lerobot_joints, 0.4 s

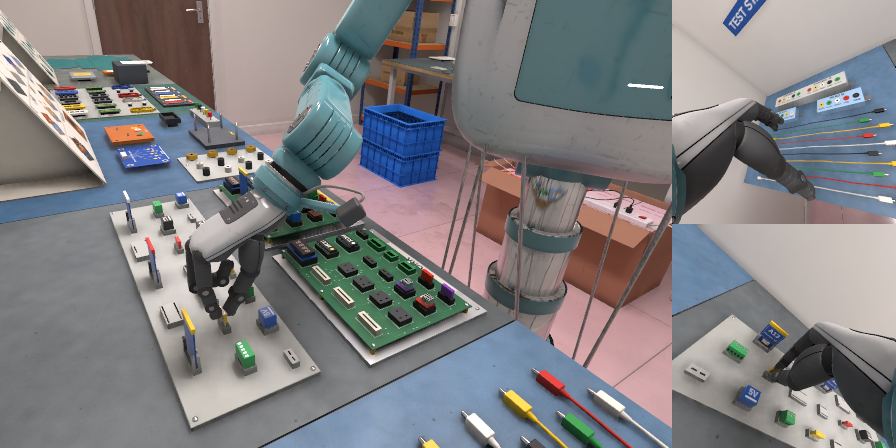R joints 14 30 -27 92 -9 -71 71, 483 -346 32, 10 -7 -99, 77 -63 12, 0, tips 15 39 124, 17 54 126, 7 43 69. L joints 71 32 -64 114 42 -98 67, 491 113 307, 0 0 -100, -100 0 0, 96, tips 15 12 123, 21 -106 124, 4 -106 125. Torso joints 427. Base. Camera 801 -83 356, -82 -33 -47, -40 91 5
{"right_j1.pos": 14.1, "right_j2.pos": 29.8, "right_j3.pos": -27.1, "right_j4.pos": 92.1, "right_j5.pos": -9.4, "right_j6.pos": -71.2, "right_j7.pos": 71.4, "right_grip.pos": 0, "right_thumb_x.pos": 15.2, "right_thumb_y.pos": 39.5, "right_thumb_z.pos": 124.2, "right_index_x.pos": 16.8, "right_index_y.pos": 54.4, "right_index_z.pos": 125.8, "right_middle_x.pos": 6.6, "right_middle_y.pos": 43.3, "right_middle_z.pos": 69.3, "left_j1.pos": 71.1, "left_j2.pos": 31.6, "left_j3.pos": -63.8, "left_j4.pos": 113.6, "left_j5.pos": 42.0, "left_j6.pos": -97.7, "left_j7.pos": 66.7, "left_grip.pos": 100, "left_thumb_x.pos": 15.2, "left_thumb_y.pos": 12.0, "left_thumb_z.pos": 123.1, "left_index_x.pos": 21.2, "left_index_y.pos": -105.7, "left_index_z.pos": 124.2, "left_middle_x.pos": 4.1, "left_middle_y.pos": -106.2, "left_middle_z.pos": 125.3, "t1.pos": 426.9, "forward.pos": 0.0, "left.pos": 0.0, "turn_left.pos": 0.0}

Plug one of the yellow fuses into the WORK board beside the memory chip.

{"right_j1.pos": 14.5, "right_j2.pos": 30.9, "right_j3.pos": -27.7, "right_j4.pos": 93.6, "right_j5.pos": -8.3, "right_j6.pos": -72.6, "right_j7.pos": 71.8, "right_grip.pos": 0, "right_thumb_x.pos": 16.9, "right_thumb_y.pos": 50.1, "right_thumb_z.pos": 120.4, "right_index_x.pos": 18.5, "right_index_y.pos": 42.7, "right_index_z.pos": 121.2, "right_middle_x.pos": 6.6, "right_middle_y.pos": 43.3, "right_middle_z.pos": 65.8, "left_j1.pos": 71.1, "left_j2.pos": 31.6, "left_j3.pos": -63.8, "left_j4.pos": 113.6, "left_j5.pos": 42.0, "left_j6.pos": -97.7, "left_j7.pos": 66.7, "left_grip.pos": 100, "left_thumb_x.pos": 15.2, "left_thumb_y.pos": 12.0, "left_thumb_z.pos": 123.1, "left_index_x.pos": 21.2, "left_index_y.pos": -105.7, "left_index_z.pos": 124.2, "left_middle_x.pos": 4.1, "left_middle_y.pos": -106.2, "left_middle_z.pos": 125.3, "t1.pos": 426.9, "forward.pos": 0.1, "left.pos": 0.0, "turn_left.pos": 0.0}
